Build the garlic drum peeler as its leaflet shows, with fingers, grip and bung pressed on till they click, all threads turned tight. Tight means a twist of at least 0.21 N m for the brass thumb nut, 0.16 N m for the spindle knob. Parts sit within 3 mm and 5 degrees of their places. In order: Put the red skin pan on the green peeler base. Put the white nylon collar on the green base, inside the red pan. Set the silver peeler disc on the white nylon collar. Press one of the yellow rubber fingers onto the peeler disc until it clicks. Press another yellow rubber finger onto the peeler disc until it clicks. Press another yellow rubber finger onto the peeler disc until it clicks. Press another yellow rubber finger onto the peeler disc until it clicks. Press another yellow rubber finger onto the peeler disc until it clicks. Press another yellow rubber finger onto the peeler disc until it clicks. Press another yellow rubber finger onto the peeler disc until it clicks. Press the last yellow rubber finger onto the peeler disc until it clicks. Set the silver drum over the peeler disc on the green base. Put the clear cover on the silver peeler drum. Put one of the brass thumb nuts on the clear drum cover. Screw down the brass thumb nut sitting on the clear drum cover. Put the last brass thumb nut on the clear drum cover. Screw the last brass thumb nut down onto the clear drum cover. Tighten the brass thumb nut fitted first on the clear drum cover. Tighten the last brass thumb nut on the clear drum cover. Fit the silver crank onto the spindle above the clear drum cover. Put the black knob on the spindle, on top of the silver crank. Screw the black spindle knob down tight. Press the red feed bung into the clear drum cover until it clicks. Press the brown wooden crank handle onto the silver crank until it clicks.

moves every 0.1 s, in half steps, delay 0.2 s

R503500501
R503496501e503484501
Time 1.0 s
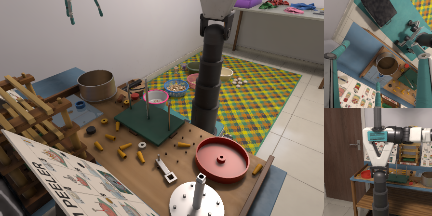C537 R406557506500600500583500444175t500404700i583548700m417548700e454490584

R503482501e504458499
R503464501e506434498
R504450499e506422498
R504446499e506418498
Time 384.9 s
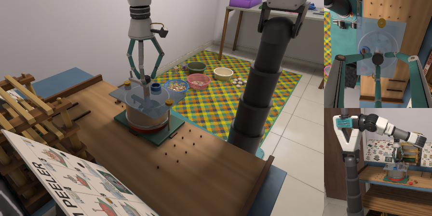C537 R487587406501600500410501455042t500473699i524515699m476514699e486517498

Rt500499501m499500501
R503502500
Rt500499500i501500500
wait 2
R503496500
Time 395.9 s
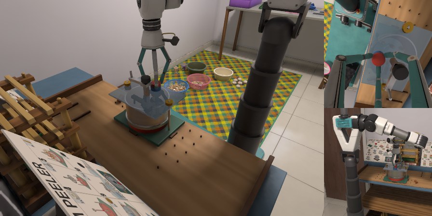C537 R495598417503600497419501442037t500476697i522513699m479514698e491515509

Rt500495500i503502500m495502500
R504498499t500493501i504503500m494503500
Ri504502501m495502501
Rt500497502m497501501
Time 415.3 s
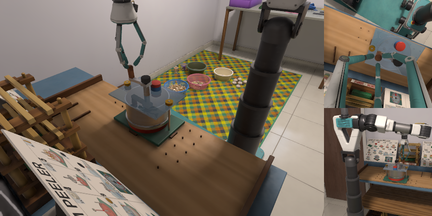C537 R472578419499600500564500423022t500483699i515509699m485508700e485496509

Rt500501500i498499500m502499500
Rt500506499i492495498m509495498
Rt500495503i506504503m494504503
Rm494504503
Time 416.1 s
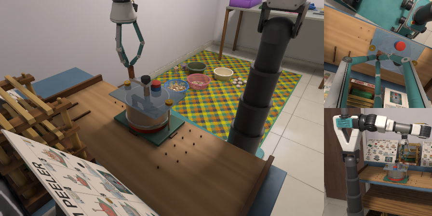C537 R471578419499600500564500423009t500488699i508504698m489506700e485496509

R504508499i505505503
R504512499i505505503
R506514500i506506503
R506516500i507507504
R503500500i508508504
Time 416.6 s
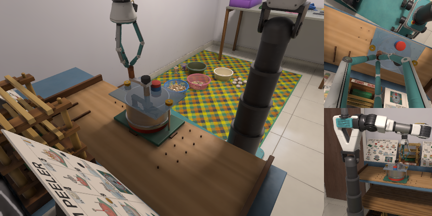C537 R471578419499600500564500423009t500488699i508503698m489506700e485496509

Ri509509505
R503500500
Ri508508504
Ri508508504
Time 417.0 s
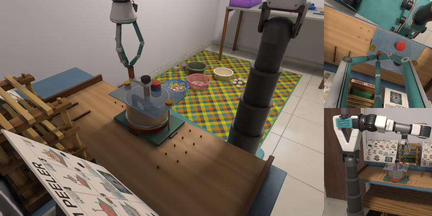C537 R471577419499600500564500423010t500488699i509504699m489506700e485496509

hold
Ri508509503
R507506499t500497500i511510503m497502500
R507504499t500491500i517514502m492505500
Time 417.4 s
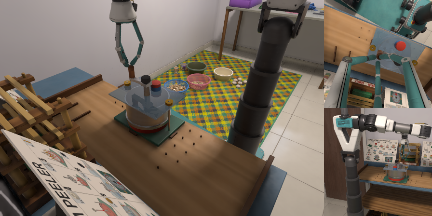C537 R471577419499600500564500423011t500488699i511505700m489506700e485496509

Rt500488500i521516502m490506500
R506498500i504501498
R506498500i496495498
Ri493493498
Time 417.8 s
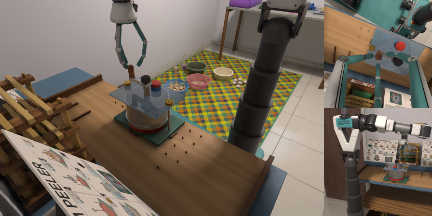C537 R471578419500600500564500423041t500476699i529520702m480511700e485497509

hold
hold
hold
hold
R504504502
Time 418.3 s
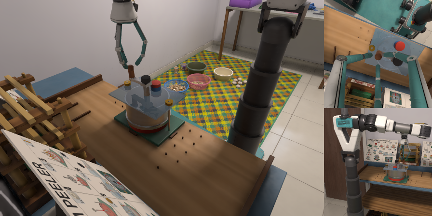C537 R472577419499600500564500423038t500475699i522513699m479512700e485496509

R504508502
R504516502
R504522502
R506528500
R504530502
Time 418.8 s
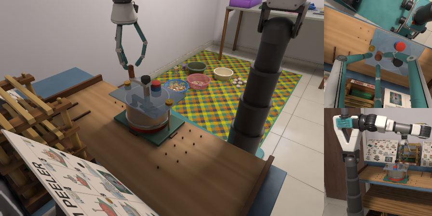C537 R472579419499600500564500423038t500475699i522513699m479512700e485497509

R504526502
R503520500t500503500i498499500m503498500
Rt500508500i493496500m508496500
Rt500512500i490494500m510494500
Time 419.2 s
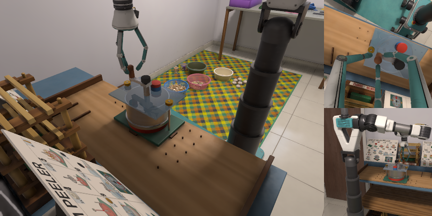C537 R472583419500600500564500423037t500475699i522513699m479512700e485498509

Rt500505500i491495500m505497500
R503500500500500500500t500504500i496498500m503498500
Rt500504499i496498498m506497498
Rt500510497i490494496m513494495
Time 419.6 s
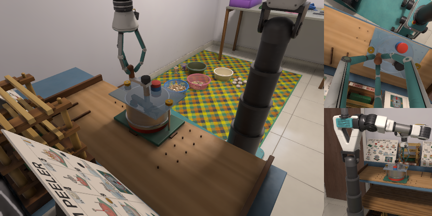C537 R472584419500600500564500423019t500484700i514508700m486507700e485498509

Rt500514495i483490493m519490492
Ri482490492
Rm517490493
Rt500511496
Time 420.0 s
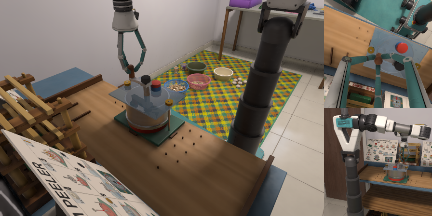C537 R472584419500600500564500423015t500487699i514508700m489507699e485498509

Ri483490493
hold
R503502500t500518493i475485488m526486488
R503504500t500522491i471482485m530484485
R503508500i470482485m531484485
R503508503
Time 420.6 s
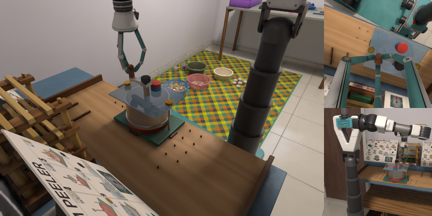C537 R472584419500600500564500423014t500487698i513508699m489506699e485498509

R503510503
R503512503
R501512501
R501514501
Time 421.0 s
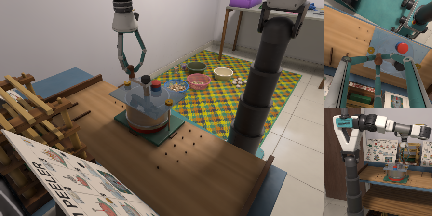C537 R472585419500600499564500423014t500488698i513508699m489506699e485499509

hold
R503514503
hold
hold
Rt500523491i468481484m533484484
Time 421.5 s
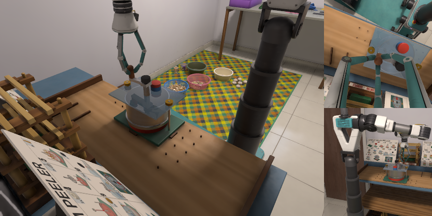C537 R472585419500600499564500423014t500488698i513508699m489506699e485499509

R503516503i467480483
Rm534484483
R504518502
hold
hold
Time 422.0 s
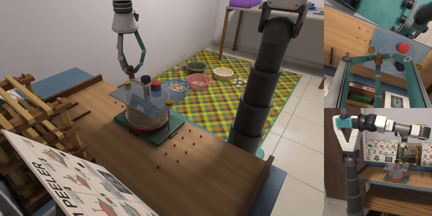C537 R471585419499600499564500423014t500488698i514508698m489506698e485499509

hold
hold
R505504503t500521491i468482485m531486486
R507498502t500518493i472485488m527488488
R507492502t500516494i475486489m525490490
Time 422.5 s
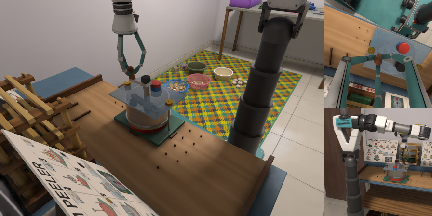C537 R471586419500600499564500423014t500488698i514508698m490506698e485499509

R507490502t500515495i477487490m523491491
R506490500t500513495i478488491m521492492
R506490500t500512496i479488492
Ri480489492m520493492
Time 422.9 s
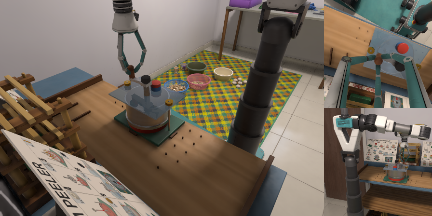C537 R472585419500600499564500423014t500488698i514508699m489507699e485499509

R504496499t500511496m519493493
Ri481489492
Rt500510497
R503500500
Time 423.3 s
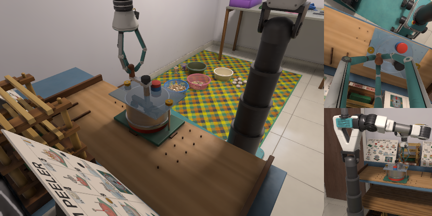C537 R472584419500600500564500423015t500488698i514508699m489507699e485498509

hold
Rm518493493
hold
Rm518494493
R503502500
R503504500t500505499i490495497m509497497
Rt500499500i500500501m500499500
R503504500i501500500m499500500
Rt500499500i501501500m499501500
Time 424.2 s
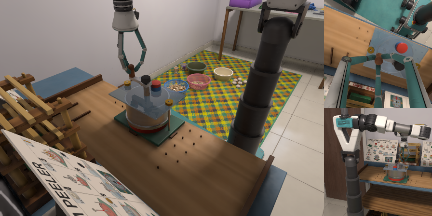C537 R472584419500600500564500423016t500487699i514509699m488507699e485498509

Rt500499500i501501499m499501500
R503498500t500497500i502501500m498501500
R503486500t500491500i507503500m492504500
R503466500t500491500i505503500m492504500
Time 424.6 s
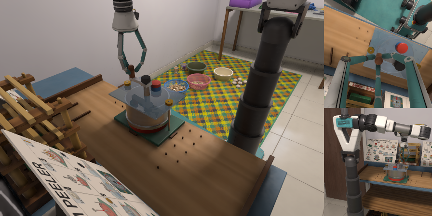C537 R472584419500600500564500423021t500485699i516510699m486508699e485499509

R503454500t500494501
R503450500
R503460500
hold
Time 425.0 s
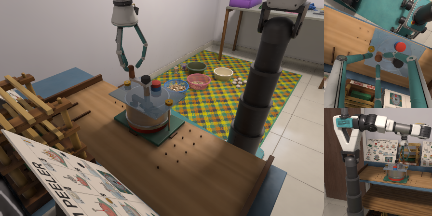C537 R472579419500600500564500423037t500475699i521513699m479512699e485497509

hold
hold
hold
R503496500
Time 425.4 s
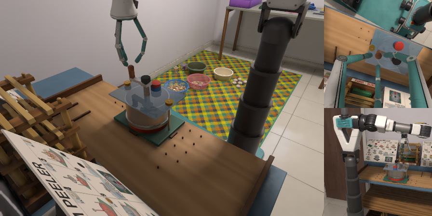C537 R472575419500600500564500423037t500475700i521513699m478513700e485496510

R504488502t500497500i502501500m498501500
R508468503t500492500i507504500m493504500
R512446505t500487500i512506500m489507500
R519418507t500485500i514508500m486508500
R528396510t500484500i515508500m485508500
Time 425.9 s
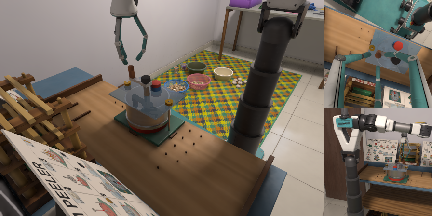C537 R472572419500600500564500423049t500469700i526516700m474515700e485495510

R530386513t500488500i511506500m489506500
R532390514
R528412513
R519438510
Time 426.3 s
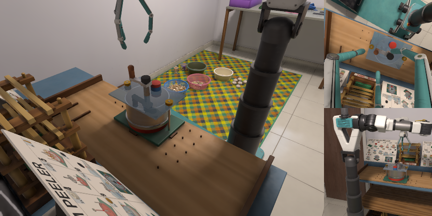C537 R476556421499600499564500423087t500450700i543525700m457525700e485490512

R512466505
R507484502
hold
hold
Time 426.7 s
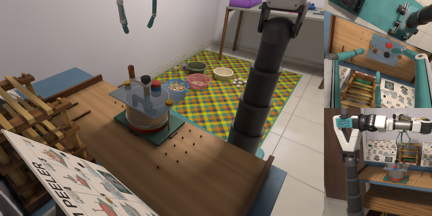C537 R479545422499600500564500423089t500449700i544525700m456525700e485487513

hold
hold
hold
hold
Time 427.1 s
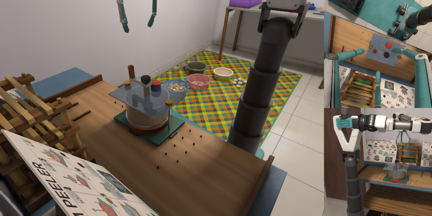C537 R479545422500600500564500423089t500449700i544525700m456525700e485487513

hold
hold
hold
hold
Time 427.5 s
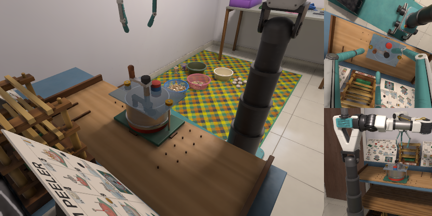C537 R479545422500600500564500423089t500449700i544525700m456525700e485487513

done
